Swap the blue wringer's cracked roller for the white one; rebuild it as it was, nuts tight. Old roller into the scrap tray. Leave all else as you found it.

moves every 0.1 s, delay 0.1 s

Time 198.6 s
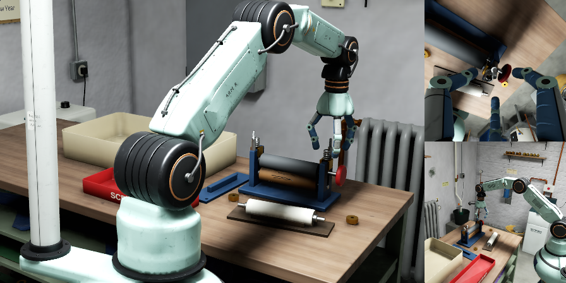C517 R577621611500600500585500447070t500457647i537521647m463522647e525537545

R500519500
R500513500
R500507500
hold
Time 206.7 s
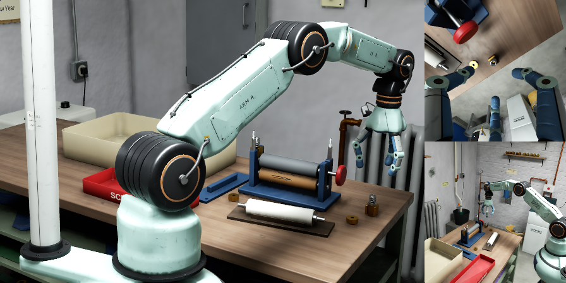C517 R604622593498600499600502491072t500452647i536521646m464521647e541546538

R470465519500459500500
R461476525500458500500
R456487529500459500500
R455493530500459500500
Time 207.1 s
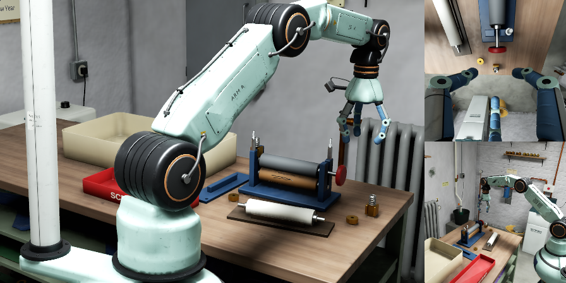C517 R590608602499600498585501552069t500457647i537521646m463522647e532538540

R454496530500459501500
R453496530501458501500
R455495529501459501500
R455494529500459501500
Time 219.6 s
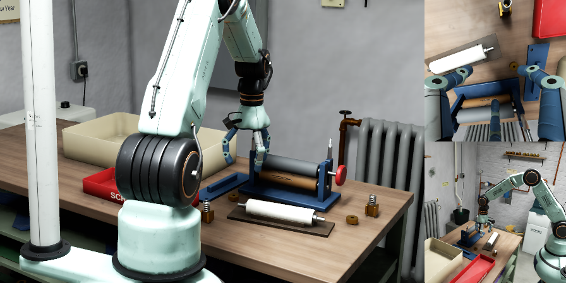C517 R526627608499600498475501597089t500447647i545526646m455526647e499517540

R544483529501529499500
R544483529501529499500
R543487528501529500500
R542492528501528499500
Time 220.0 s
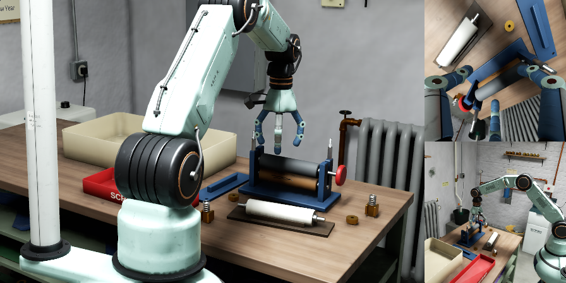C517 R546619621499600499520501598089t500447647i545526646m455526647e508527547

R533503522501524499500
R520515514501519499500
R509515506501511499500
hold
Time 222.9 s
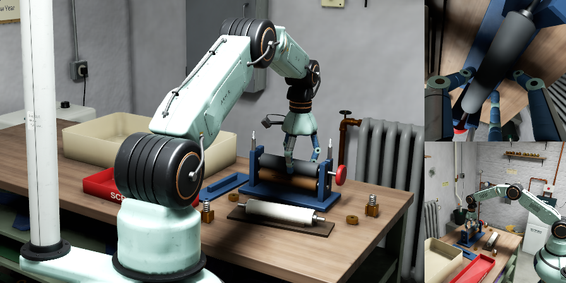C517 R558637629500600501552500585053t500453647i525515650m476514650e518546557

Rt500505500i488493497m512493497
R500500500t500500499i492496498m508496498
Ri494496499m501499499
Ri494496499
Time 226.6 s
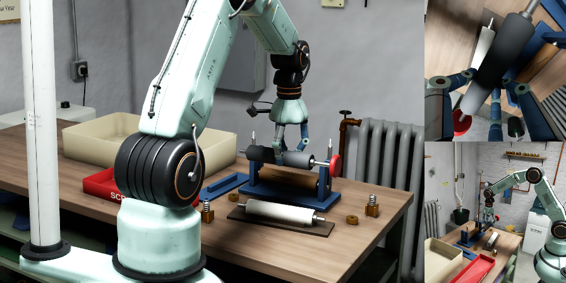C517 R546622594502600500552499585023t500457646i503506645m493505643e507515532

R484520457
R484521456499500500500
R485522457
R485524459
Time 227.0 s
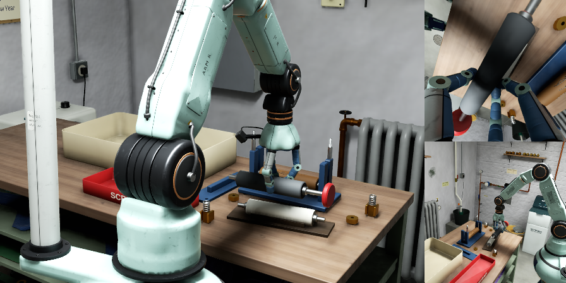C517 R539632575502600500552499585023t500457646i503505645m493505643e503509524

R487529465499500500500
R490534473
R494533485
R498529494
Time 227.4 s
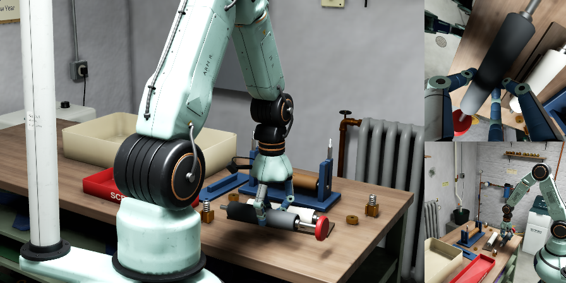C517 R534647561502600500552499585023t500457646i503505645m493505643e505509524

R500518499
R500510500
R500504500
hold
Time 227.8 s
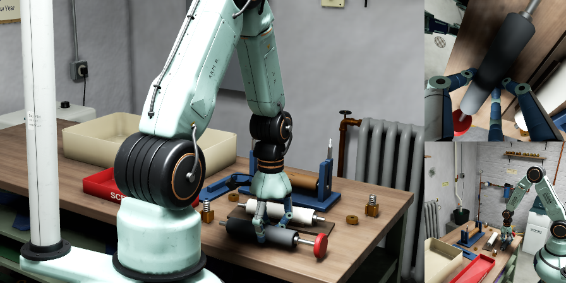C517 R534655560502600499552499585023t500457646i503505645m493505643e509514530

hold
hold
hold
R500499500
R500500500
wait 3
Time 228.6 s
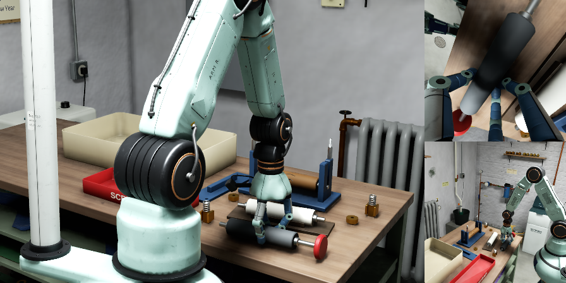C517 R534655560502600499552499585023t500457646i503506645m493505643e510515530

R499500500
R500502500
R500503500
R500499500
hold
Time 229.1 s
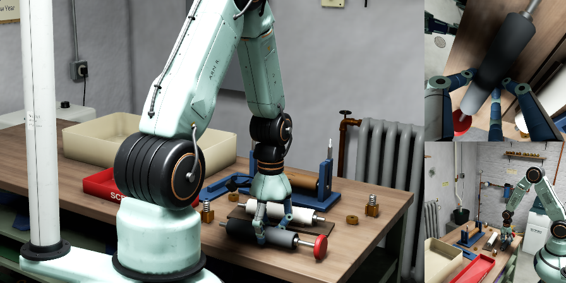C517 R534655560502600499552500585023t500457646i503506645m493506643e510515530

hold
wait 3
R500500500t500526493i475483478m524485481
R500500501t500502500i497498499m503498499
Rt500498500i501501500m499501500
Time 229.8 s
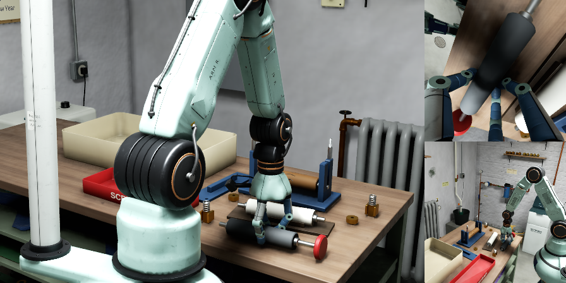C517 R534655560502600499552499585024t500456646i503506646m493506644e510515530

R500498500t500496500i503501500m497501500
R500489499t500492500i512505499m488506500
R500478499t500478500i533516500m469516502
R501466502t500478500i539519500m466518502
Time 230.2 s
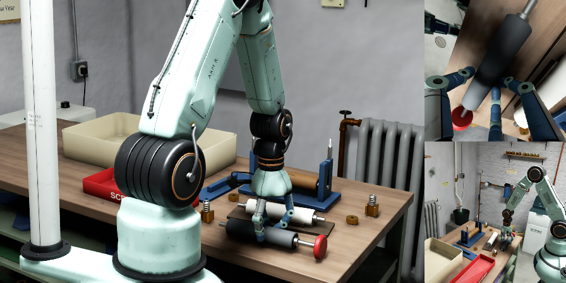C517 R534650560502600499552499585047t500446647i514511646m482512645e507512527

R503459508t500489500i531515501
R507466523t500502500
R512477539t500509500m494503500
R514490547t500510500
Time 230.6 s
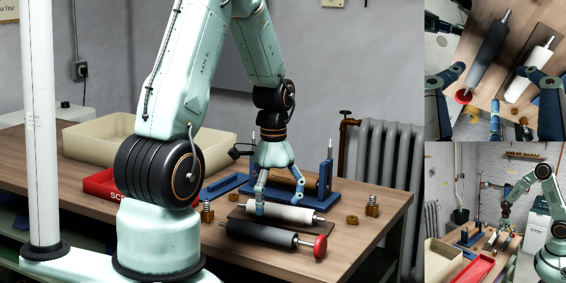C517 R536636567502600500552499585094t500436647i544526647m457525646e502507521

R515496549t500510500
R516498549t500507500
R515499548501500501500
R515499548t500502500
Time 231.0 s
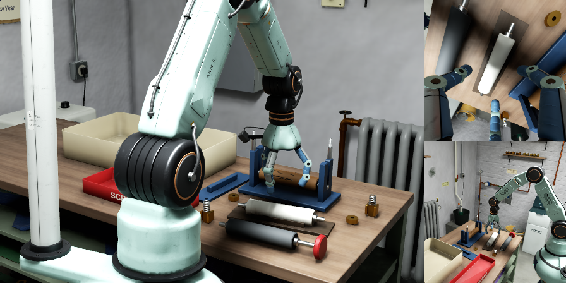C517 R543634589502600499552500585089t500446647i545526647m455526647e506514532

R515499549
R515499549
R515499548
R515498547501500500500
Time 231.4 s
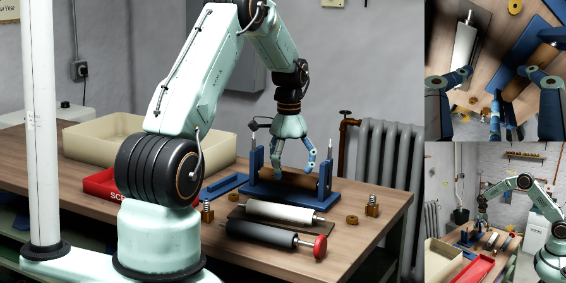C517 R549633610501600499552501585088t500448647i545526647m455526647e511526544

R515498546
R512499538
R509499528501500500500
R505499515
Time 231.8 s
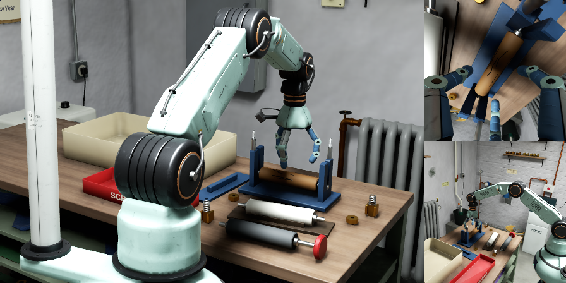C517 R554633628500600499552501585088t500448647i545526647m455526647e515541555

hold
hold
hold
R500510500
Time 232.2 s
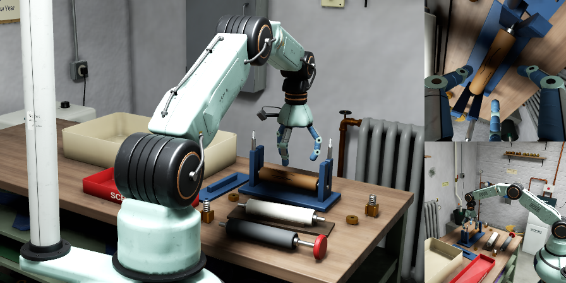C517 R555632630500600500552500585088t500448647i545526647m455526647e516545557

R500521500
R500527500
R500526500
R500523500
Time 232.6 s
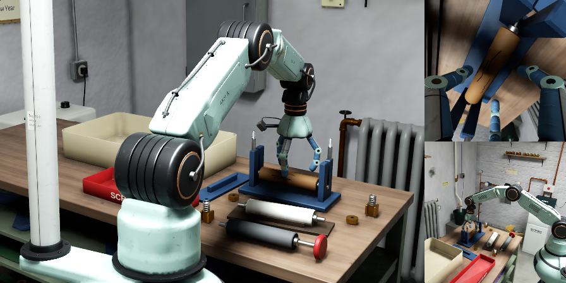C517 R555641630500600500552500585088t500448647i545526647m455526647e517548558

R500516500
R500509500
hold
hold
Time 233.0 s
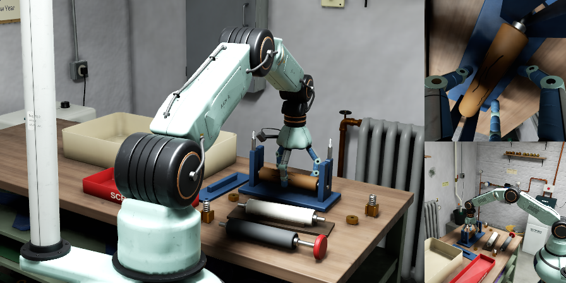C517 R555648630500600500552500585088t500448647i545526647m455526647e518551560

hold
Rt500505500i481489500m519489500
Ri488493504m512493504
Rt500505500i488493504m512493504
Ri487492502m512493502
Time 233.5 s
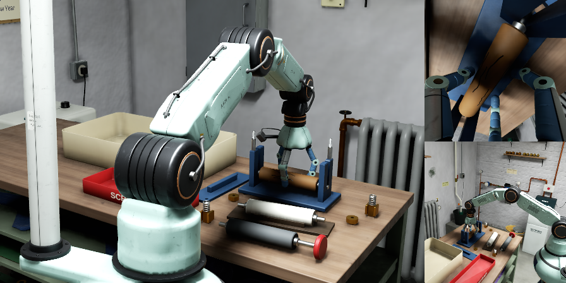C517 R555647630500600500552500585067t500452647i533519650m467519650e518551560

Ri483490499m516491499
Ri482489497m518490498
Ri484491496m517490496
Ri489494497m512493497
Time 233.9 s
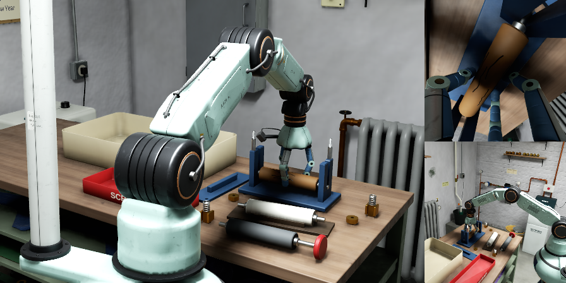C517 R555647630500600500552500585042t500453647i517510649m482511649e518551560

hold
Ri492495497m506496498
Ri492493496m507494497
Ri491492496m508493497
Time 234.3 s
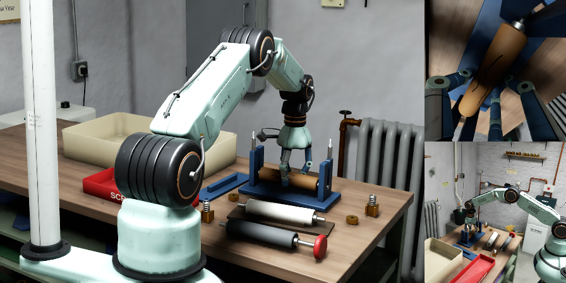C517 R555647631500600500552500585030t500453647i509507647m491507647e518551560

R499500499i496496500m500499500
Rt500508499i493494495m508494495
Rt500526494i475484478m526484478
Rt500540486i463476457m539476457
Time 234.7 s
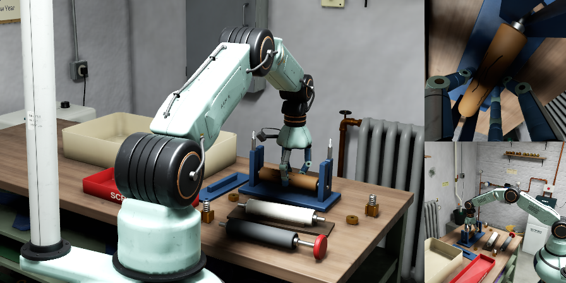C517 R555647631500600500552500585026t500454647i506506647m493506647e518551560

Rt500544481i461475450m540475450
Rt500544481i461475451m541475451
hold
hold
R500489500
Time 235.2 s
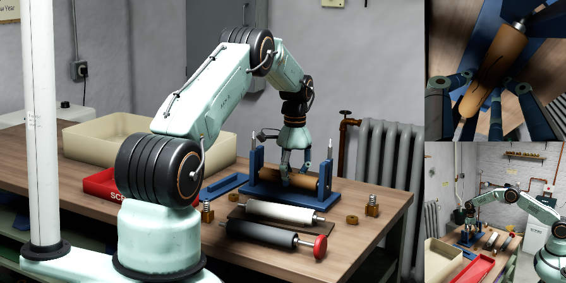C517 R555648630500600500552500585022t500457646i504505645m495505645e518551560

R500479500
R500474500
R500474500
R500473500
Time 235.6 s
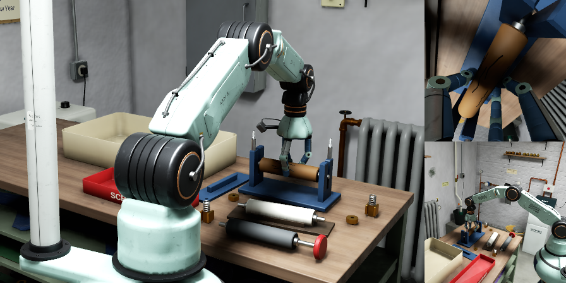C517 R555639630501600500552500585022t500456646i504505645m495505645e517548559

R500474500
R500475500
R499474500
R499466500500501500500
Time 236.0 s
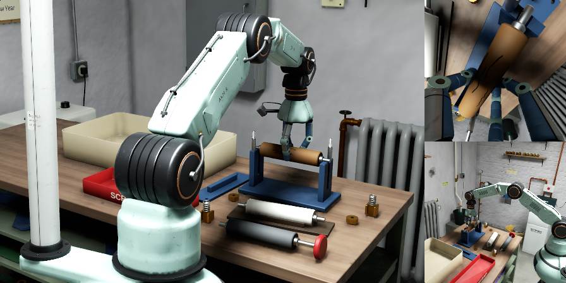C517 R555628630501600500552500585022t500456646i504505645m495505645e516544557

R496458500
R483458499
R469463499
R456478498500501500500
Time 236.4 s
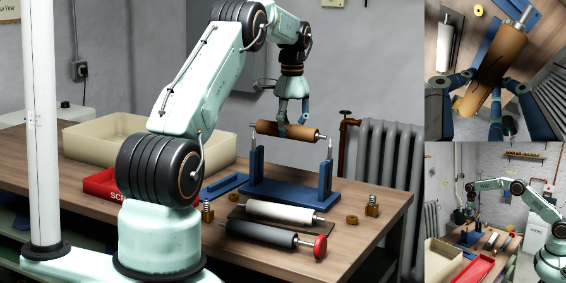C517 R550611630501600500553499585022t500456646i504505645m495505645e513537554

R449496497
R446506497499501501500
R445510497
R447511497
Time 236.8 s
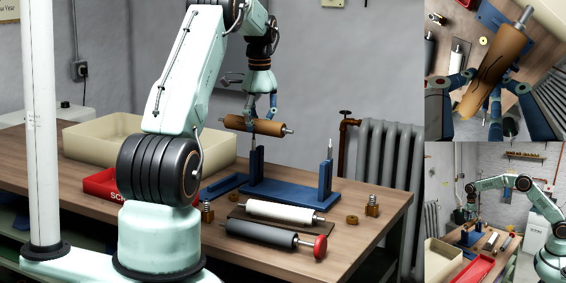C517 R528610629500600500554500584022t500456646i504505645m495505645e502527550

R446510497500501500500
R447509497
R446510497
R447510497
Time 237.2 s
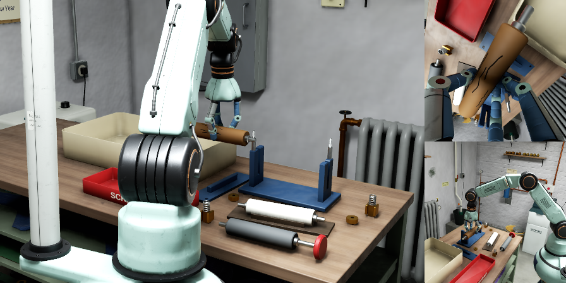C517 R504615628501600500555499584022t500456646i504505645m495505645e491522548

R447511497500501501500
R447511497
R446511497
R447512497
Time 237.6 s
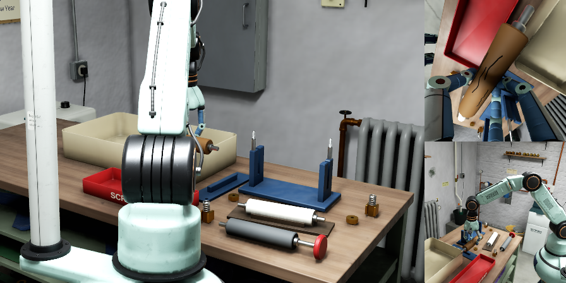C517 R480620627501600500556499583022t500456646i504505645m495505645e481521548

R449515497499501500500
R455523497
R462533498500501501500
R474544498
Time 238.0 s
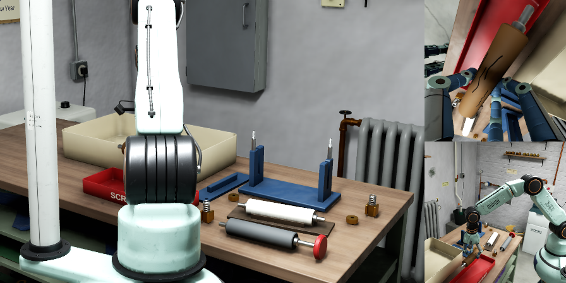C517 R458630625501600500557500582022t500456646i504505645m495505645e472524550

R487548499
R495544499
R500533500
R501522499
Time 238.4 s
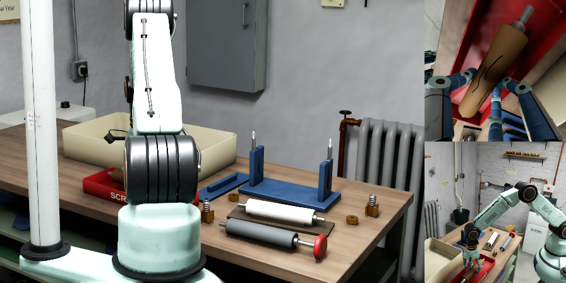C517 R452649625501600500557500582022t500456646i504505645m495505645e467533558

R500512500
R500505500
hold
hold
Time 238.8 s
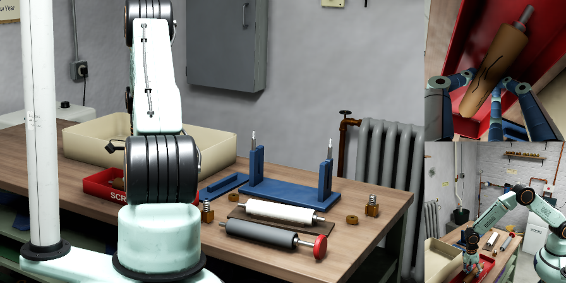C517 R453655625500600500557500582022t500456646i504505645m495505645e466536560

R501500500t500523494i476484480m525484480
R501500501t500499500i499500500m501500500
Rt500498500i502501500m498501500
R500498500t500497500i503502499m497502499
R500489499t500492500i513507500m487507500
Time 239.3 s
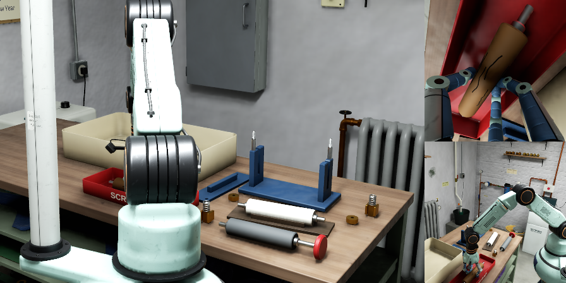C517 R453655625500600500557500582027t500453646i506506646m493506647e467537561

R500479499t500477500i534518501m466518501
R506470497t500476500i537519501m464519501
R515467494t500488500
R529475488500498500500t500502500i514507499
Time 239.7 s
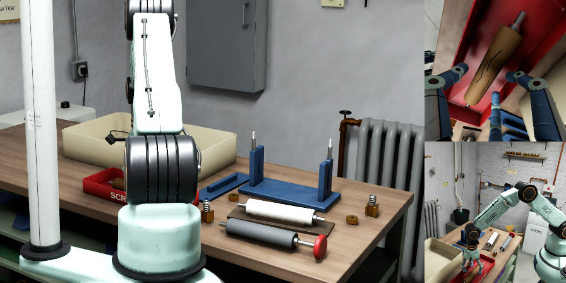C517 R454646625500600500557500582077t500434647i531519648m468520648e468532557

R541489484500497500500t500509500m495502499
R547495482500497500500t500510500
R547497481499497500500t500510500i501500500
R547498481499497499500t500509500
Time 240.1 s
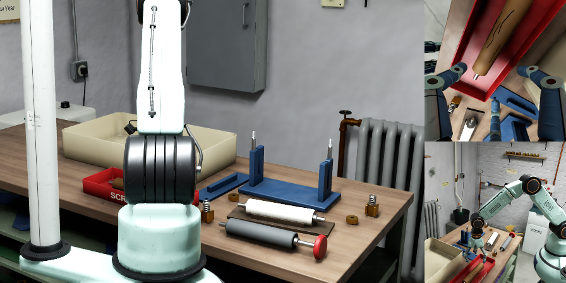C517 R473639617500600500554500584093t500440646i545526647m455526647e479522549

R547498481500498499500
R546498481500498500500
R547498481499497500500
R547499481499497500500
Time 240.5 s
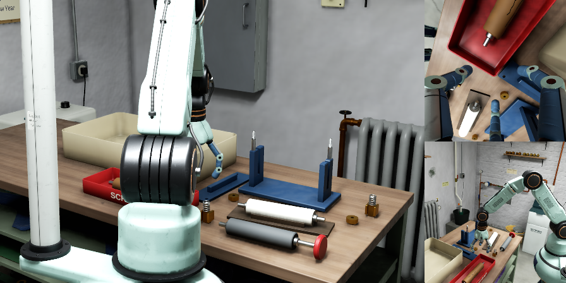C517 R494638609500600500550500587089t500447647i545526647m455526647e488518544

R545498482500497499500
R547498481500497499500
R546498481500497499500
R546498482500498500500
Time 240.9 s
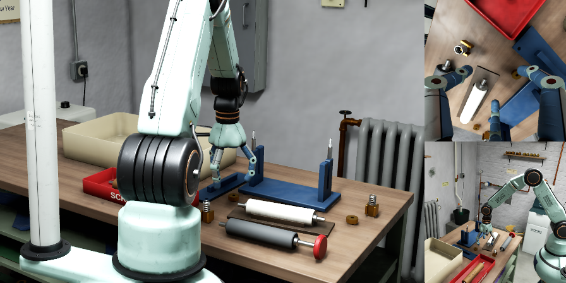C517 R512638602500600500546500589089t500447647i545526647m455526647e495516540

R547498482500498500500
R545499482499497499500
R543499482499497499500
R534499486500498500500
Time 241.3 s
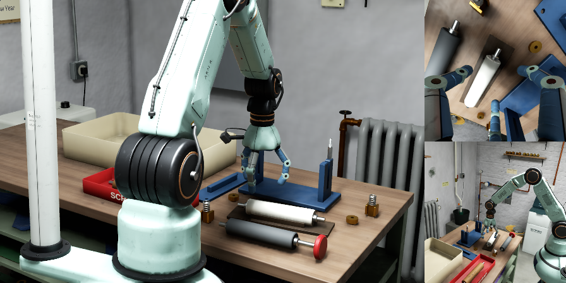C517 R532637593500600500543500590089t500447647i545526647m455526647e504516536

R526499490
R513499495500499499500
R504499499
R500500500
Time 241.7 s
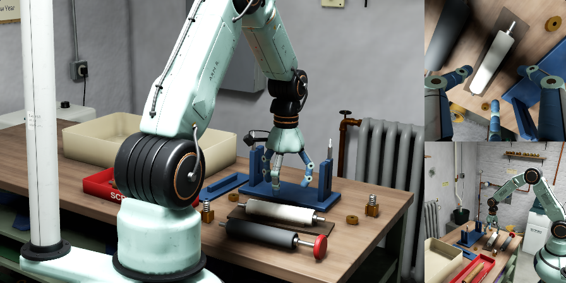C517 R544636589500600500540500591089t500447647i545526647m455526647e509517534

hold
R500500500
hold
R500505501
R501515501
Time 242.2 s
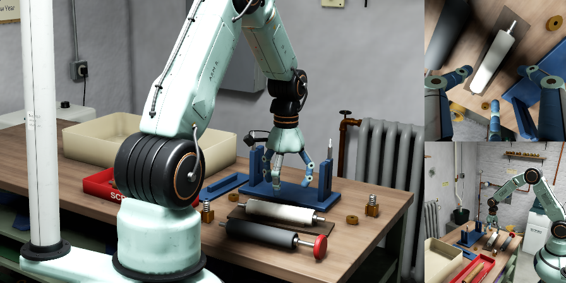C517 R544636589500600500540500592089t500447647i545526647m455526647e509517534

R501523501500501500500
R501528501
R500526500
R500519500
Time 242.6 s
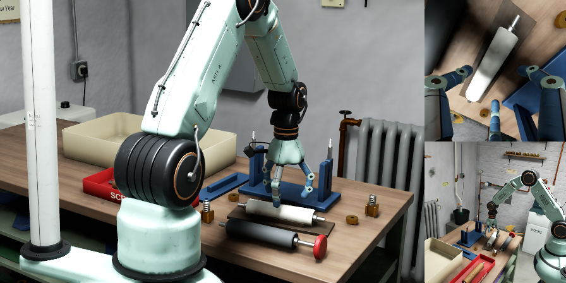C517 R544647589500600500541500591089t500447647i545526647m455526647e512522540

R500512500
hold
hold
hold
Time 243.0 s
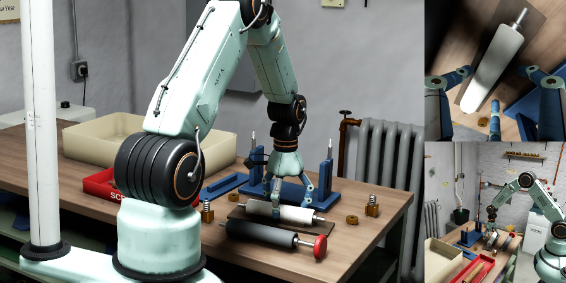C517 R544651589500600500541500591089t500447647i545526647m455526647e513524541

Rt500504500i481489500m519489500
Ri488493504m512493504
Ri488493504m511493504
Ri487493502m512493502
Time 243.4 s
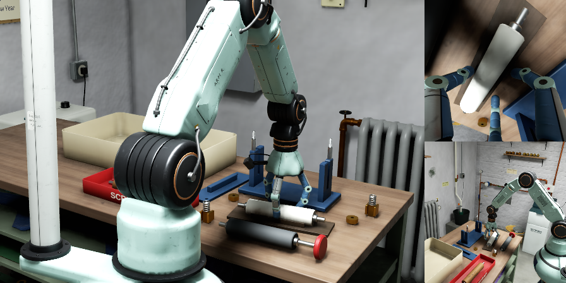C517 R544651589500600500541500591069t500450647i534520649m466520649e513524541

Ri484490499m516491499
Ri482489497m517490498
Ri483490496m517490496
Rm512493497
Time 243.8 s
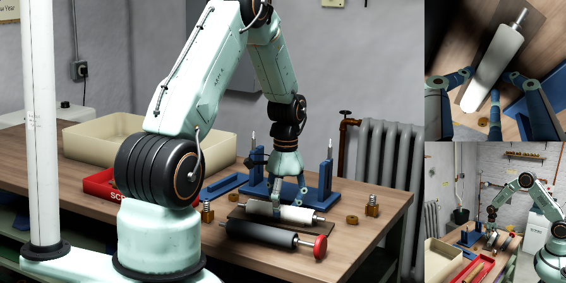C517 R544651589500600500541500591044t500451647i518510649m481511649e513524541

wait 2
Ri497498499
Rm502499500
Rt500505500i496497500m504497500
Rt500501500
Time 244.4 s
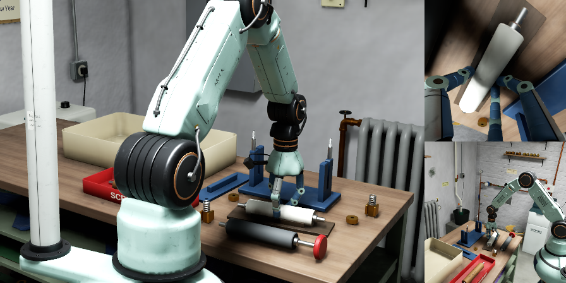C517 R544651589500600500541500591030t500451647i508505646m491505647e513524541

Ri496497500m505497500
Rt500509499i490494493m510494493
Rt500527494i473484476m528484476
Rt500542485i462478455m539478455
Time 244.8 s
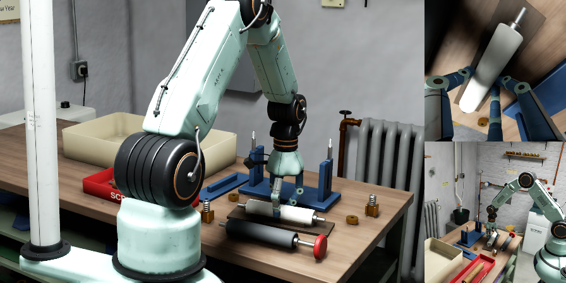C517 R544651589500600500541500591027t500451647i506504647m493504648e513524541

Rt500545481i460477450m540477450
Rt500545481i460477451m540477451
R500500500
Rm540476450
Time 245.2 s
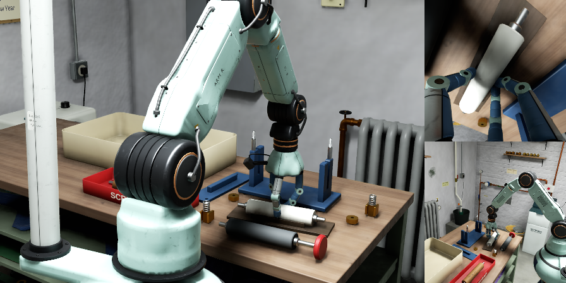C517 R544651589500600500541500591022t500455646i504504645m495504646e513524541

hold
R500498500
R500488500
R500475502
R502463509500501500500
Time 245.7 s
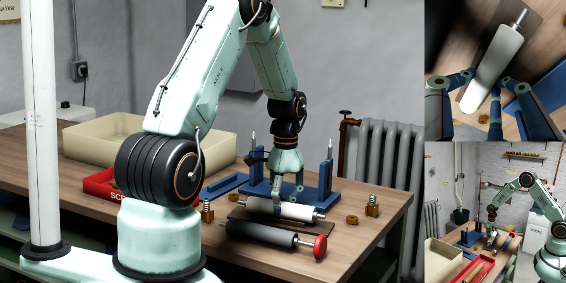C517 R544648589500600500541500591022t500456646i504504646m495504646e513523540

R505455519499502500500
R508456528499503500500
R509460534500503500500
R510462537500502500500
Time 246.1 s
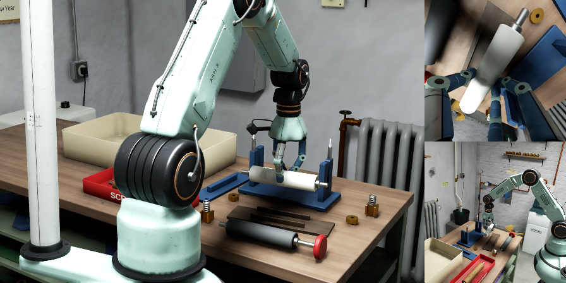C517 R547630599501600500544500590022t500456646i504504646m495504646e509519537

R510462538500502500500
R510464537500503500500
R510465538500503500500
R511472542500502500500
